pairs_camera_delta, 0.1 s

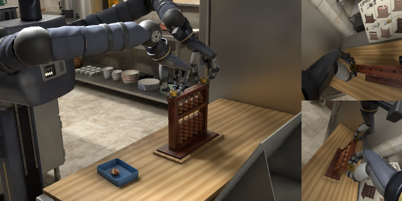R 67 -27 1193, 2 94 33, 74 -24 63, 20, tips 14 30 124, 24 65 125, 6 65 125, -10 43 55, -22 42 50. L 181 -77 1320, 2 94 34, -99 -3 14, 20, tips 16 -29 124, 24 -64 125, 6 -63 125, -10 -43 56, -22 -42 51. Base. Camera 614, -3 -94 -34

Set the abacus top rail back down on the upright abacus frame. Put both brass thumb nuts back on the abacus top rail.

R: position x=-1 y=+0 z=+0 rotation rx=+0.6 ry=+19.0 rz=+6.3 grip=-15 thumb thumb_x=+2 thumb_y=+13 thumb_z=-3 index index_x=-1 index_y=-6 index_z=-2 middle middle_x=+0 middle_y=-7 middle_z=-3 ring ring_x=+0 ring_y=+0 ring_z=+0 little little_x=+0 little_y=+0 little_z=+0 | L: position x=+1 y=+0 z=+2 rotation rx=+0.1 ry=+18.8 rz=+6.8 grip=-15 thumb thumb_x=+0 thumb_y=-14 thumb_z=-4 index index_x=-1 index_y=+7 index_z=-2 middle middle_x=+0 middle_y=+5 middle_z=-2 ring ring_x=+0 ring_y=+0 ring_z=+0 little little_x=+1 little_y=+1 little_z=+1 | base forward=+0 left=+0 turn_left=+0.0
